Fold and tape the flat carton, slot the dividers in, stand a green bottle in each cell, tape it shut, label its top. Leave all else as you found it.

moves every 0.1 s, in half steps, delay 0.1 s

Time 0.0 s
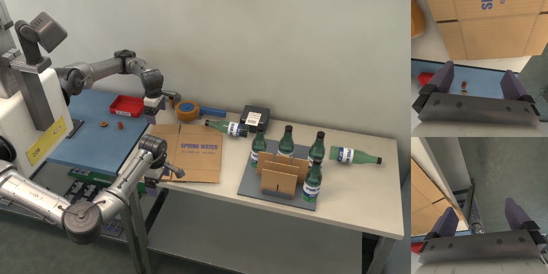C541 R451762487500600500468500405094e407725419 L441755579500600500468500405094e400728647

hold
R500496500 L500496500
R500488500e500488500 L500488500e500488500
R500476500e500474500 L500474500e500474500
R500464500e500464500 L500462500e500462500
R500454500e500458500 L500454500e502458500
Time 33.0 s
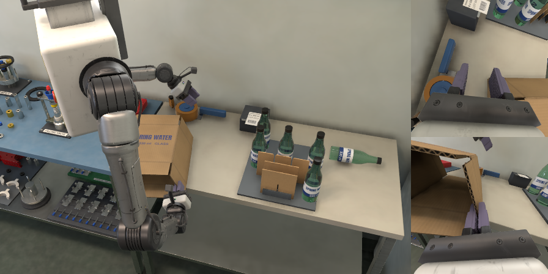C541 R469781504507499600596473493003e452720406 L482752601569571486481499402044e370710594

R524492498503500546500
R538464495492498529500
R553434492479496510500
R567412491470496502500
R571402493466494501500
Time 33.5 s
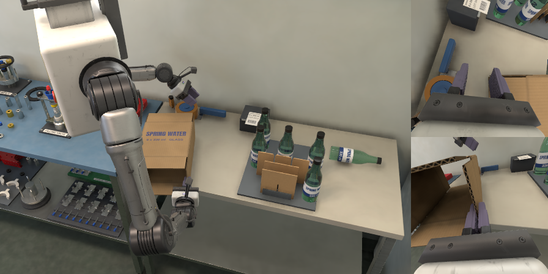C541 R479771503505511599600500495003e465711394 L482752601569571486481499402044e370710594

R566404499468494500500
R562412505470494500500
R555418510472496500500
R553422514470496500500
R549426516470496500500e611412522
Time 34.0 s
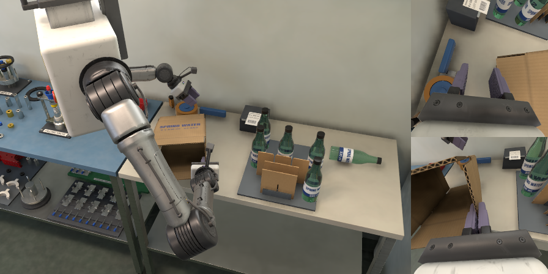C541 R495748504501538593600500499003e490694388 L482752601569571486481499402044e370710594

R553426520468494500500e594416529
R554418532462494499500e587422547
R557410546456492499500e581434564
R552414558452492498500e578442588
R541422565452492496500e576438612
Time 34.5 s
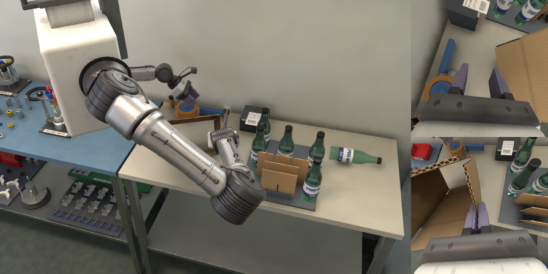C541 R511724513496571570600500505003e520669405 L482752601569571486481499402044e370710594

R533436573452492496500
R523452574452492496500
R510466575454494495500
R503478572458494495500
R493490570462494495500
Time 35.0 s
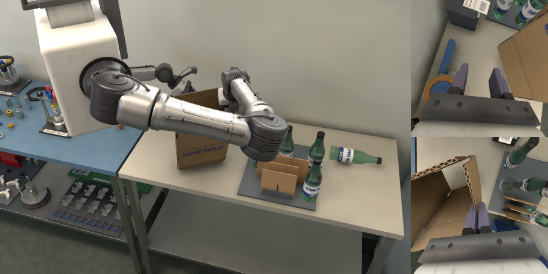C541 R517710530496594534599500512003e532656435 L482752601569571486481499402044e370710594

R487500563466494493500
R484506557470496494500
R482510547476496496500
R488506527486498497500
hold
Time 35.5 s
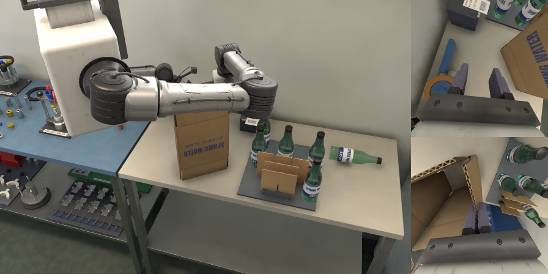C541 R513710547499600503599500517003e529651467 L482752601569571486481499402044e370710594

hold
hold
R500502500
Re500494502 L500496500
L500490500
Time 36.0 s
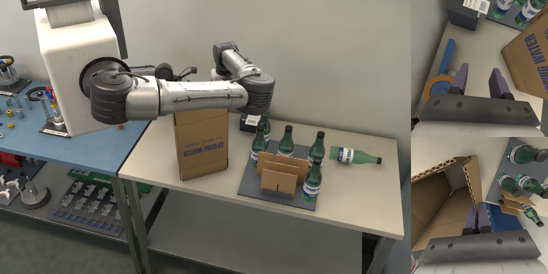C541 R513711548500600501599500517003e529651468 L482752601569571486481499402044e370710594

Re498490502 L500484500e500484498
Re496488502 L500478500e500476496
R500502500e496486504 L500474500e500470498
Re496486504 L500470500e500468500
Re494484504 L500464500e500464500
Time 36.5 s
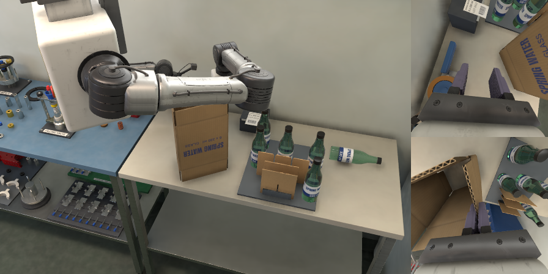C541 R513711548500600501599500517003e528648469 L482747601569571486481499402044e370705594

Re494484504 L500462500e500462500
Re492484503 L500460500e500460500
Re492482503 L500460500e500458500
Re492482505 L500460500e500458500
Re492482505 L500462500e500460500
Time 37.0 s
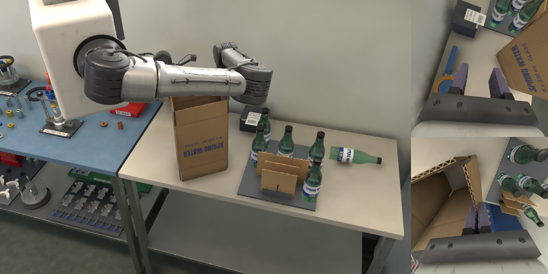C541 R513711548500600502599500517003e526643470 L482736601569571486481499402044e370694594

R500500500e492484505 L500464500e500464500
Re492486503 L500468500e500468500
Re494488504 L500472498e498472500
Re494488504 L500476500e498476500
R500498500 L500482500e498482500
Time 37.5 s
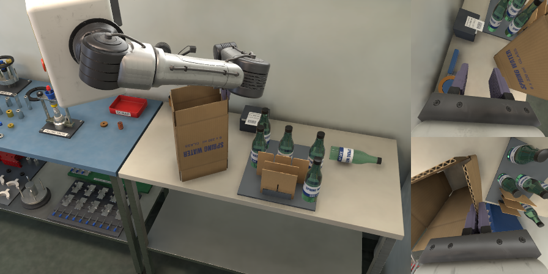C541 R513711548500600501599500517003e524639471 L482726601569571486481499402044e370685594

L500490500e498490500
hold
L500498500
hold
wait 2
Re494518494
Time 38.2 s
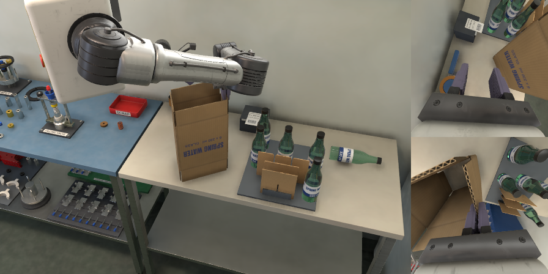C541 R513711548500600501599500517003e524638471 L482724601569571486481499402044e370682594

Re487542485
Re479558482
Re473562484
Re471562488
Re467560491
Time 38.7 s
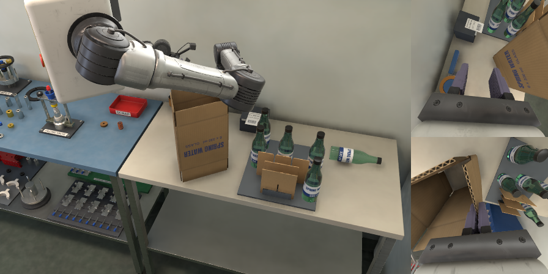C541 R513711548500600501599500517003e520649467 L482724601569571486481499402044e370682594

Re462558493
R498500502e460554497
Re462548501
hold
hold
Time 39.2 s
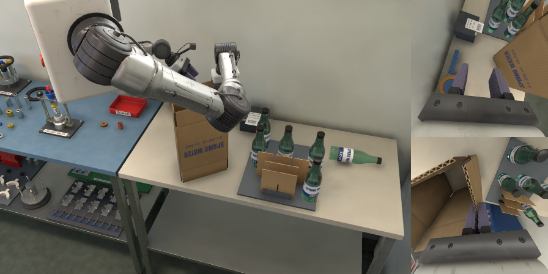C541 R513711548500600501599500517003e509664466 L482724601569571486481499402044e370682594

hold
L472488474493494489500
L444478448486490479500
L431478437484488475500
L438474439486486475500
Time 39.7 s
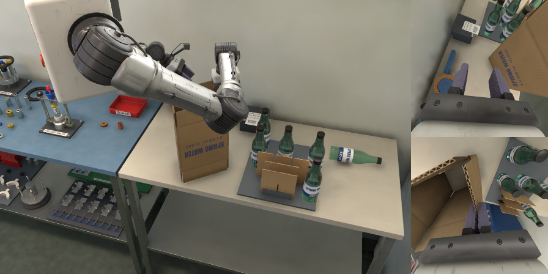C541 R513711548500600501599500517003e509664466 L476722596575565485484495401044e361681590

L445476434490486479500e424490420
L449478428493486483500e435496401
L456482422501484490500
L462484421506480494500
L466486419508480497500
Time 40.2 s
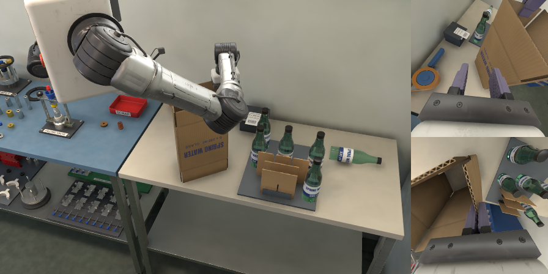C541 R513711548500600501599500517003e509664466 L460715575587550495499491400044e340679555

L470486418510480497500
L470486418510480497500
L472488422508482497500
R500500500 L483492455506490498500
L495496486502496500500
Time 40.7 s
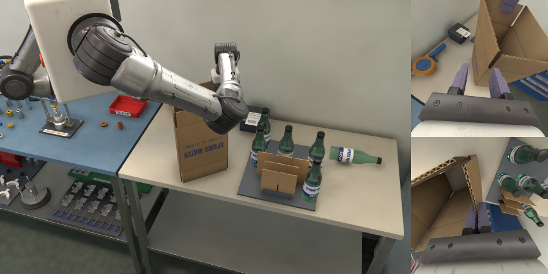C541 R513711548500600501599500517003e509664466 L453712554587547513516499401044e337672522

hold
hold
L520502501
L540502501
L550498504
